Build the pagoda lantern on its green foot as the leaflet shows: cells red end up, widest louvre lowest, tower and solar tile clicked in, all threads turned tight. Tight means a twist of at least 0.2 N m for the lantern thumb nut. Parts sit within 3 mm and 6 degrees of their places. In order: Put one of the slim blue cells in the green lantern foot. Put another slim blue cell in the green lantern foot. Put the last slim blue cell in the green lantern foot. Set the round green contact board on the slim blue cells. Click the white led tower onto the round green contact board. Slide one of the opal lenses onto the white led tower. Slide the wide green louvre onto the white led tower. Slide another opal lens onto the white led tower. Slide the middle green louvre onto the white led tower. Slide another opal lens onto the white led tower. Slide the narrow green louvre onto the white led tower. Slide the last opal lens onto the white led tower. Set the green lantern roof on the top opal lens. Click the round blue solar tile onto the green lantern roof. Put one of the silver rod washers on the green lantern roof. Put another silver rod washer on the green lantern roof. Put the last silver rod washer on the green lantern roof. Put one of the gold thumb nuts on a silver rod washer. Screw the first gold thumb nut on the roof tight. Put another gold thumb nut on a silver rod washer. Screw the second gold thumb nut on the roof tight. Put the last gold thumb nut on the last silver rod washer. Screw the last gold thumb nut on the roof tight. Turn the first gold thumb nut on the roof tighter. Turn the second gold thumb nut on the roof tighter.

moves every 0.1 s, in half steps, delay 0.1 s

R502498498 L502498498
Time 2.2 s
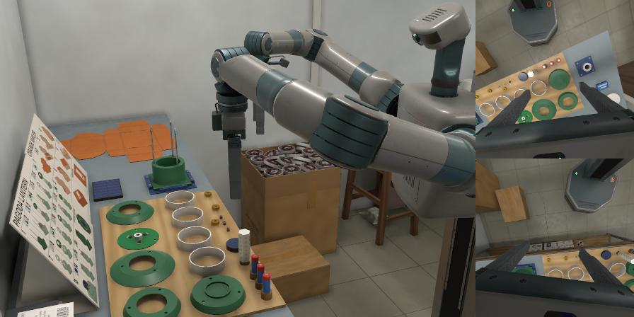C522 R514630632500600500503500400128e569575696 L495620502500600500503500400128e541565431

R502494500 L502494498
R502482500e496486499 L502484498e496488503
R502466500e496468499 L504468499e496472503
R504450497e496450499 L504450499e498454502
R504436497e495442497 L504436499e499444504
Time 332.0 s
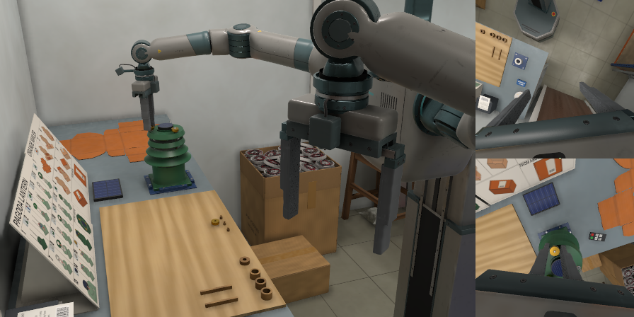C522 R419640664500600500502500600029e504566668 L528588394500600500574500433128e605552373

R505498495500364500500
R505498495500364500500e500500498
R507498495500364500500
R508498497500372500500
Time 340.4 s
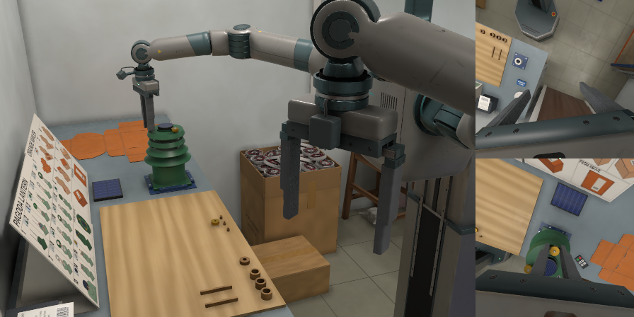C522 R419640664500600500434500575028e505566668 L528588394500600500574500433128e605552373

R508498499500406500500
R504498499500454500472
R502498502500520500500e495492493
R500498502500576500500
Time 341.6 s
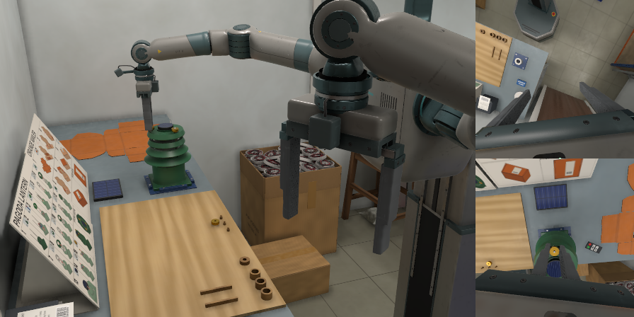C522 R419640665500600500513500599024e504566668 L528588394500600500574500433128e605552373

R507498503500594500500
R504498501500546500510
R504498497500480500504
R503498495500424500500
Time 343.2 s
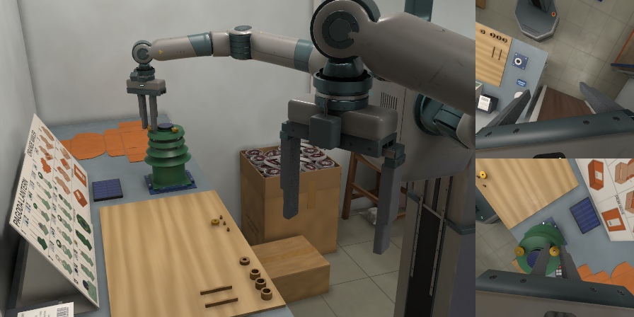C522 R420640663500600500407500536023e505567669 L528588394500600500574500433128e605552373

R498498502500614500500
R499498504500630500500
R501498504500634500500
R501498504500636500500e492496491
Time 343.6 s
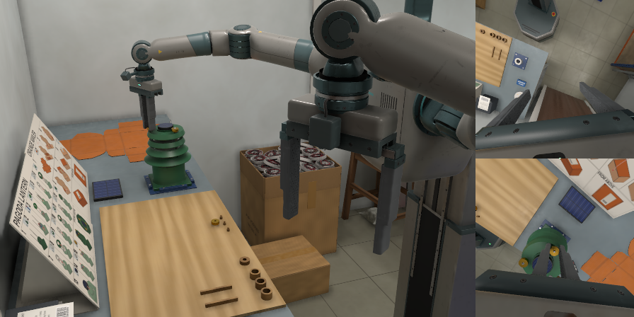C522 R419640664500600500442500582023e504566668 L528588394500600500574500433128e605552373

R503498506500636500500
R503498506500636500500
R505498505500636500500
R505498503500630500500
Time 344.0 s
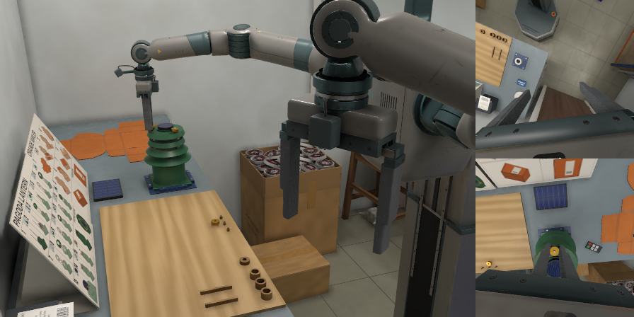C522 R419640665500600500504500600023e504566668 L528588394500600500574500433128e605552373

R505498503500594500500
R504498501500554500500
hold
hold
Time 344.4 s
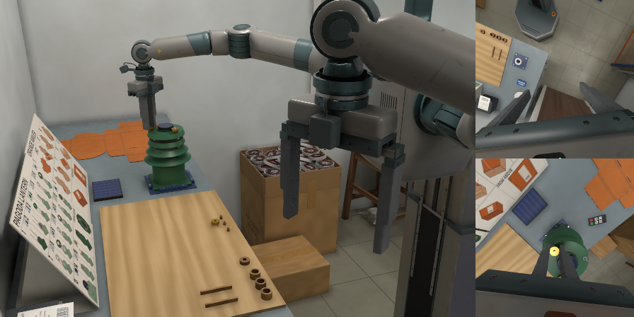C522 R419640665500600500558500582023e504566668 L528588394500600500574500433128e605552373

hold
hold
R504498497500458500510e493496493
R501498496500416500506
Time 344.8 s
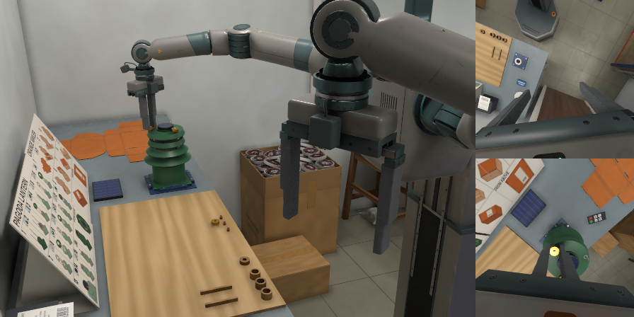C522 R419640665500600500560500580023e505566668 L528588394500600500574500433128e605552373

R501496494500382500500
R501496494500370500500
R503498493500366500500
R503498493500364500500
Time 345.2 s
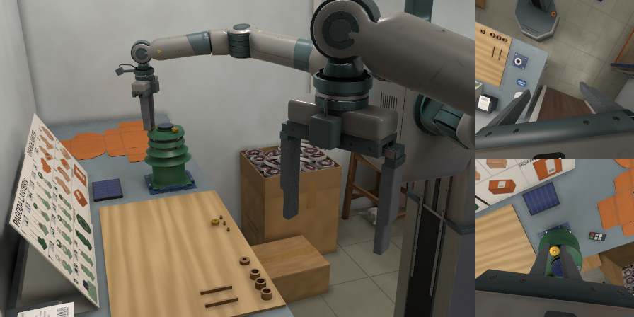C522 R419640665500600500503500600029e504566668 L528588394500600500574500433128e605552373

R505498495498364500500e495500497
R505498495498364500500
R507498495498364500500
R507496495500370500500
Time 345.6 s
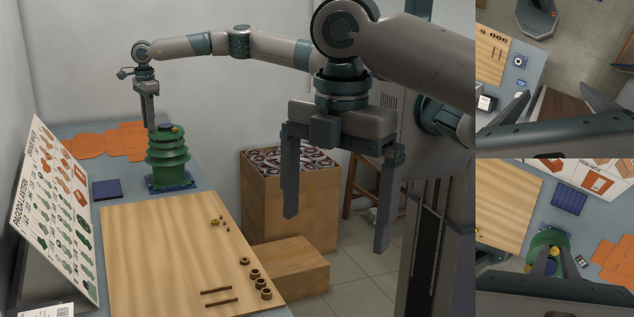C522 R419640664500600500434500575029e505566669 L528588394500600500574500433128e605552373

R506498497500404500500
R504498499500452500472
R502498502500520500500
R500498502500576500500
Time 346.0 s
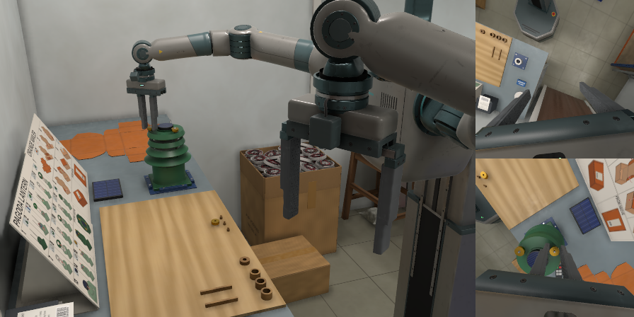C522 R420640663500600500406500535024e505567669 L528588394500600500574500433128e605552373

R499498504500614500500
R499498504500630500500e492492489
R501498506500636500500
R501498506500636500500
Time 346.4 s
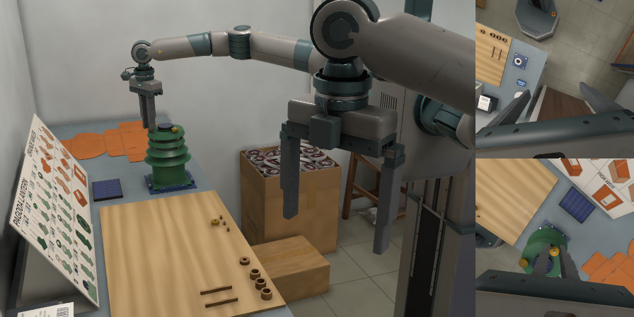C522 R419640664500600500442500581024e504566668 L528588394500600500574500433128e605552373

R503498506500636500500
R505498505500636500500
R505498505500636500500
R507498505500630500500
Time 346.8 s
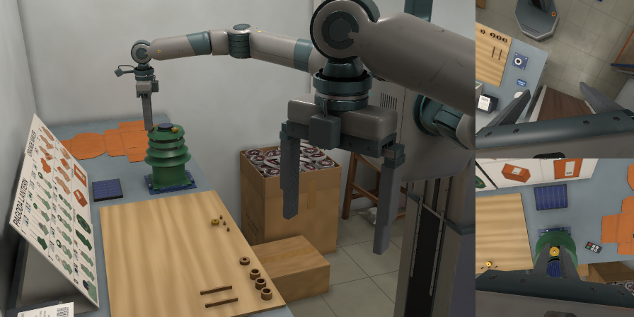C522 R419640665500600500504500600024e504566668 L528588394500600500574500433128e605552373

R507498503500594500500
R506498499500546498510
R504498497500480498504
R501498496500424500500e488494490
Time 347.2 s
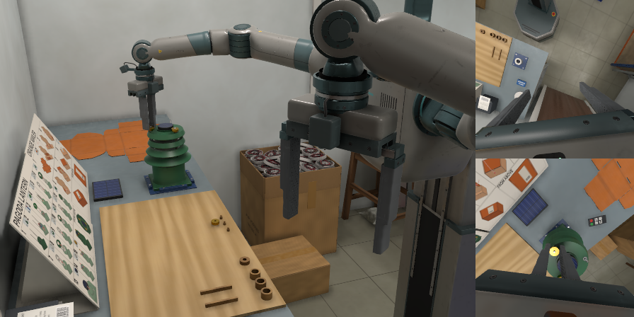C522 R419640665500600500557500582034e505566668 L528588394500600500574500433128e605552373

R501496494500386500500
R501496494500370500500
R503498493500366500500
R503498493500364500500
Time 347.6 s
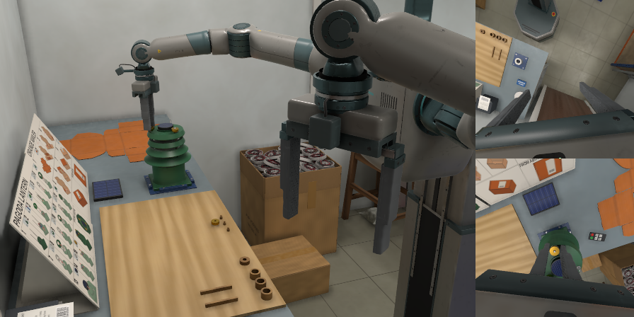C522 R419640665500600500502500600028e504565668 L528588394500600500574500433128e605552373

R505498495500364500500
R505498495500364500500
R507498495498364500500
R507498495498370500500
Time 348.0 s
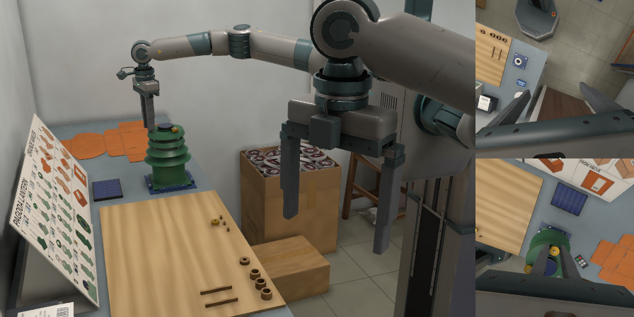C522 R419640664500600500433500575028e505566669 L528588394500600500574500433128e605552373

R506498499500406500500
R504498499500454500472
R502496502500520500500e493496493
R500498502500576500500
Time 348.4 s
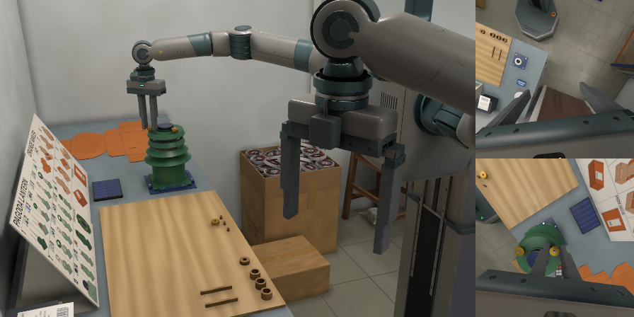C522 R420640663500600500407500536024e505567669 L528588394500600500574500433128e605552373

R498498502500614500500
R499498504500630500500
R501498504500634500500
R501496504500636500500e492494491
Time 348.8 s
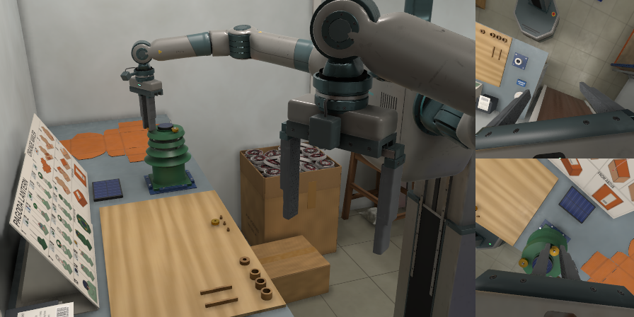C522 R419640664500600500435500576024e505567669 L528588394500600500574500433128e605552373

R503496506500636500500
R503496506500636500500
R505496505500636500500
R505496503500630500500
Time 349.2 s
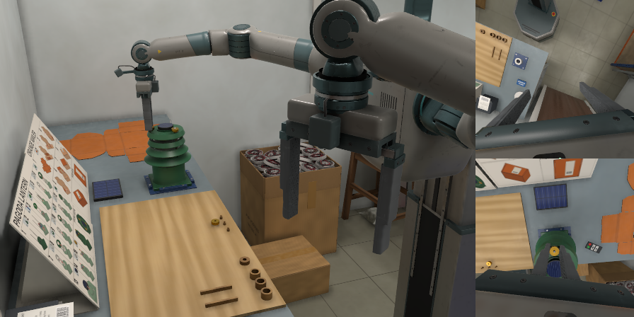C522 R419640665500600500513500599024e504566668 L528588394500600500574500433128e605552373

R505496503500594500500
R504496501500554500500
R504496499
hold
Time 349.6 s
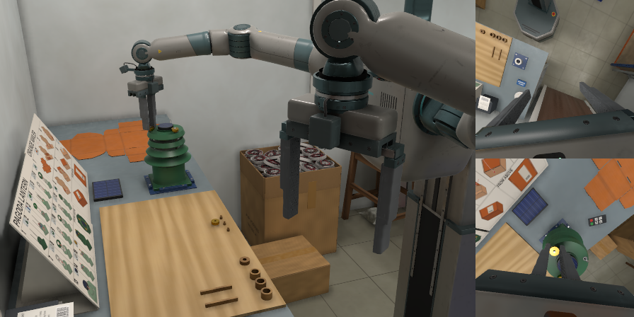C522 R419640665500600500559500581024e505566668 L528588394500600500574500433128e605552373

hold
hold
R504496497500464500510
R501496496500426500504e492496491
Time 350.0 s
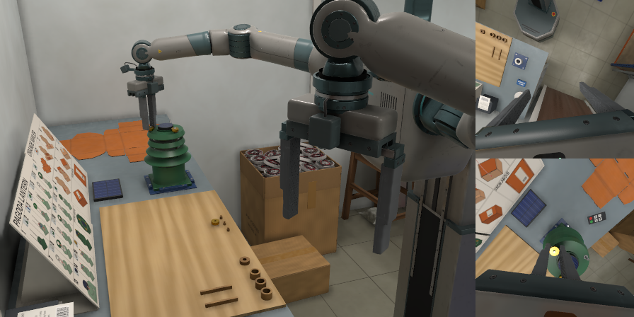C522 R419640665500600500560500580028e505566668 L528588394500600500574500433128e605552373

R501498496500396500500
R501498494500384500500
R501498496500380500500
R503498495500380500500
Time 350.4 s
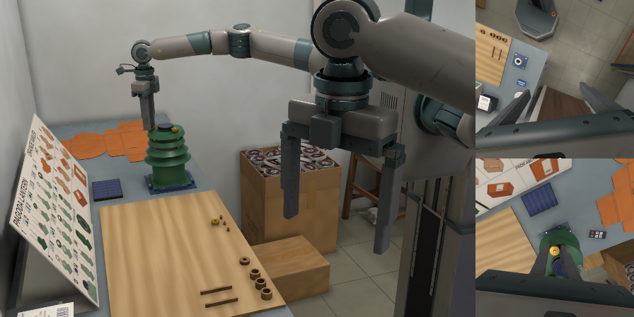C522 R419640665500600500510500600028e504566668 L528588394500600500574500433128e605552373

R503498495500380500500
R505498495500386500500
R505498495500416500500
R504498497500458500472
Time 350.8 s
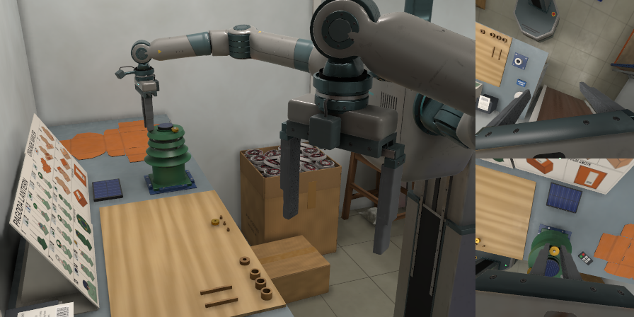C522 R419640664500600500448500585028e505567668 L528588394500600500574500433128e605552373

R502498502500518500500
R502498502500568500500e490496491
R501498504500602500500
R501498504500616500500
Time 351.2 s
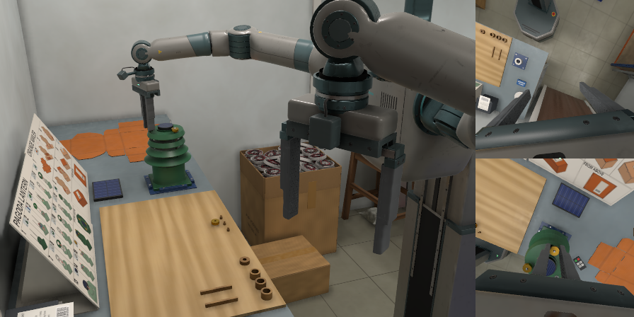C522 R419640664500600500455500589024e504566668 L528588394500600500574500433128e605552373

R503498504500620500500
R503498504500620500500
R505498503500620500500e497492494
R505498503500614500500
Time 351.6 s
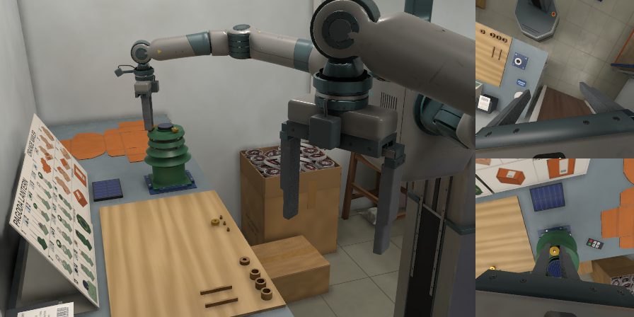C522 R419640665500600500519500598024e504566668 L528588394500600500574500433128e605552373

R505498503500582500500
R504498501500540500510
R502498500500482500505
R501498496500434500500
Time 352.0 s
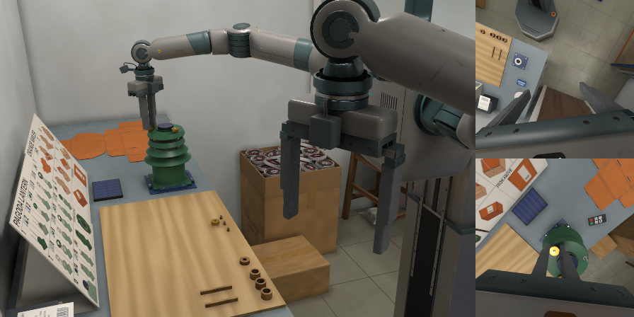C522 R419640665500600500558500582034e504565668 L528588394500600500574500433128e605552373

R501496496500400500500
R501496496500386500500
R503496495500380500500
R503498495500380502500
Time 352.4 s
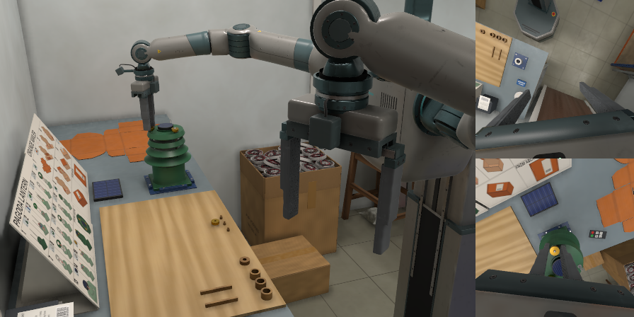C522 R419640665500600500518500598029e504566668 L528588394500600500574500433128e605552373

R503498495500380500500
R503498495498386500500e497502496
R503498495500416500500
R504498497500458500472
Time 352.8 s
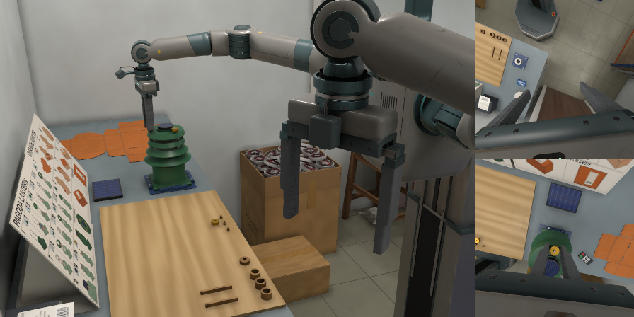C522 R419640664500600500448500585029e505566668 L528588394500600500574500433128e605552373

R502498500500518500500
R503498504500568500500
R503498504500602500500
R503498504500616500500
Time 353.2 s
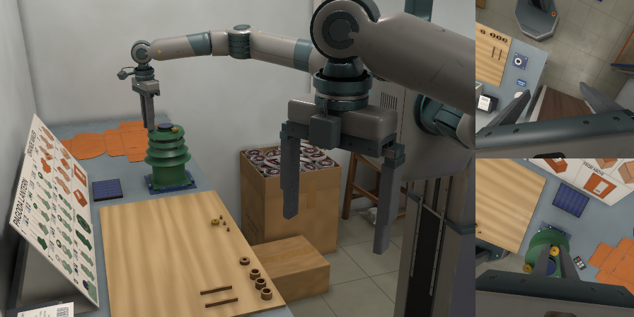C522 R419640664500600500455500589023e504566668 L528588394500600500574500433128e605552373

R503498506500620500500e495494493
R503498506500620500500
R505498505500620500500
R505498503500614500500
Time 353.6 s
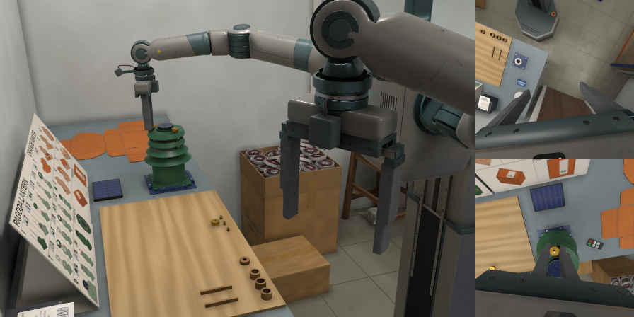C522 R419640665500600500519500598023e504566668 L528588394500600500574500433128e605552373

R505498503500582500500
R504498501500548500500
hold
hold
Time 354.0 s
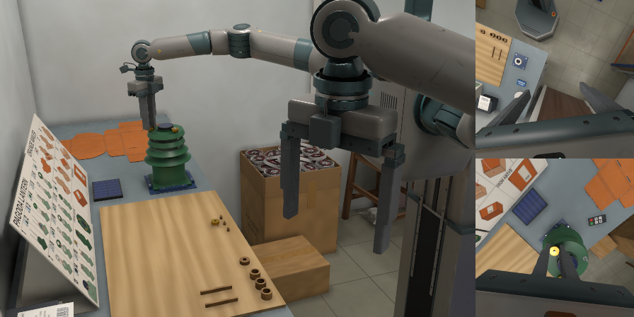C522 R419640665500600500559500581023e504566668 L528588394500600500574500433128e605552373

hold
hold
R504498499500500500510
R504498499500500500506
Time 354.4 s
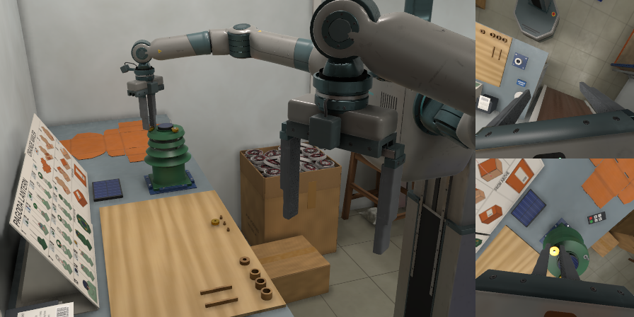C522 R419640665500600500560500580030e505566668 L528588394500600500574500433128e605552373

hold
hold
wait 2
R502478498
R505460495500498500500
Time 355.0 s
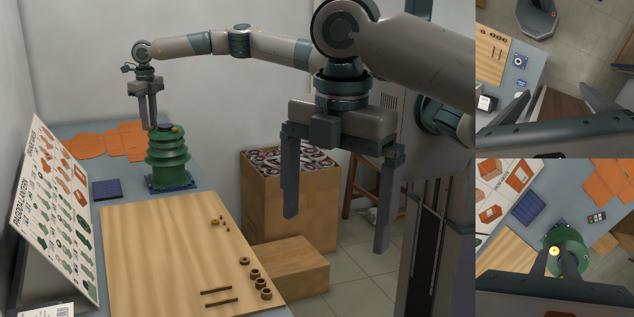C522 R419640665500600500560500580029e505565668 L528588394500600500574500433128e605552373

R517444479500494500500
R536444458500486500500
R557460430500478500500
R574482407500470500500e542486536
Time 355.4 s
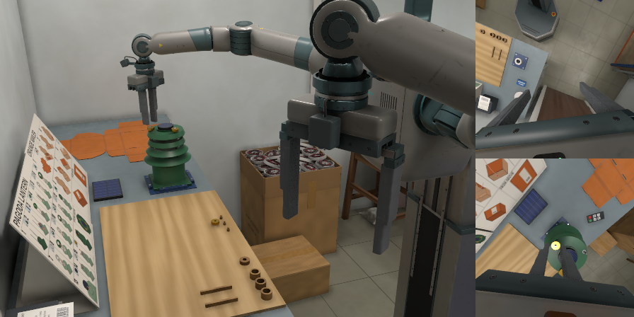C522 R422632661500600500557500582029e508562671 L528588394500600500574500433128e605552373

R586506393500464500500
R589522386500462500500
R589542386500460498500
R585558389498460498507
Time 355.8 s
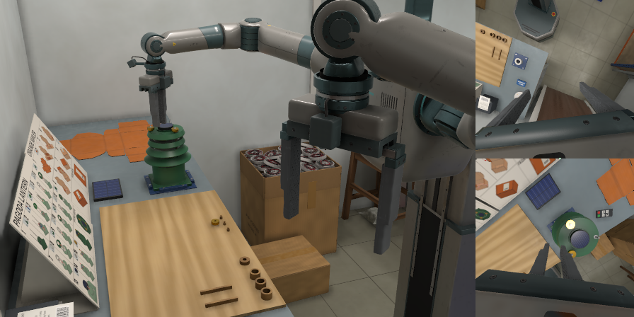C522 R433632647499600501543499590029e514562676 L528588394500600500574500433128e605552373

R582572395498460498500
R581580398498460498500
R579584400498462498500
R579586400498462498500e482516487
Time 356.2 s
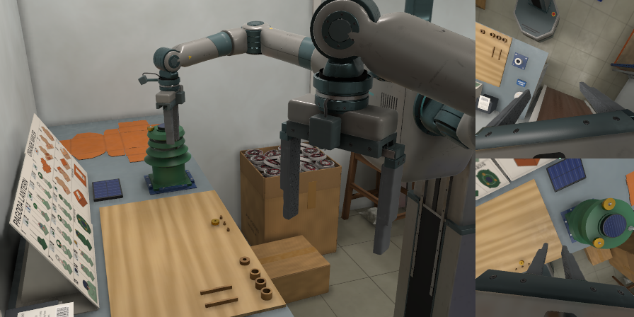C522 R447644628499600501519499598036e515566678 L528588394500600500574500433128e605552373

R579586402498462498500
R579586402498462498500
R577586402498462498500
R577586402498462498500
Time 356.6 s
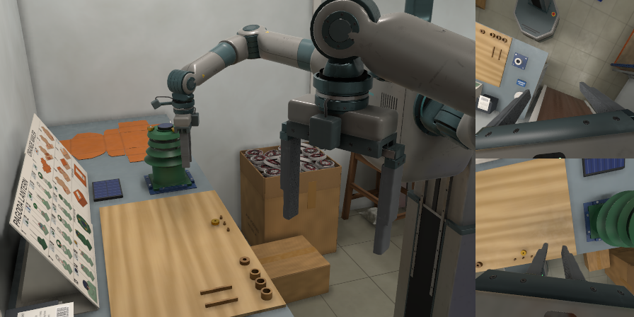C522 R459658612500600501498499600036e511569675 L528588394500600500574500433128e605552373

R577584402498460500500e450528454
R578584404498460500500e444528444
R574580407498462500500e439528439
R571576411498466500500
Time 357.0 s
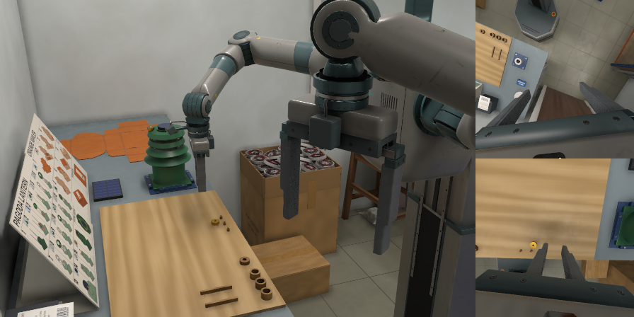C522 R470672596500600501476499597036e502573667 L528588394500600500574500433128e605552373

R557562428498472500500
R542544448498480500500
R524524472
hold
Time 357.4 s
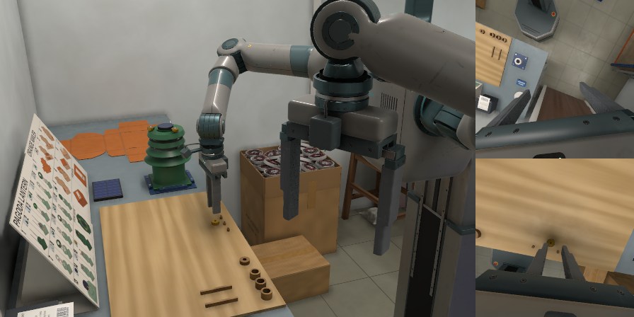C522 R478681586500600501463499593036e497577660 L528588394500600500574500433128e605552373

R506502497
hold
hold
hold
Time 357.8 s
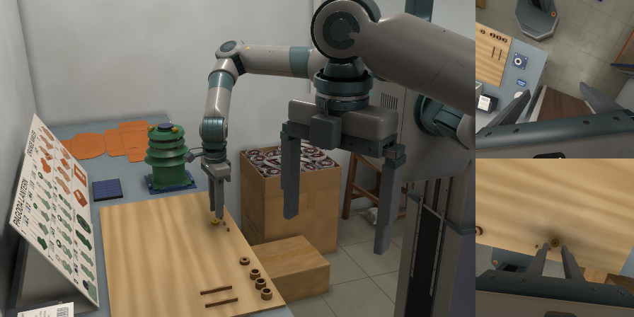C522 R480683584500600500461500592036e496578659 L528588394500600500574500433128e605552373

hold
hold
R500500502
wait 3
R500498502
hold
hold
R502508502
R502520502
R502530500
